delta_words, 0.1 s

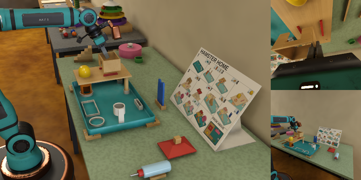R -148 540 1342, 36 93 12, -33 1 94, 4. Base. Camera 739, 0 48 88, 100 0 0

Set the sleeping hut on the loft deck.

R left 12 down 17 away 37 tipaway 0 close 4 B500500500
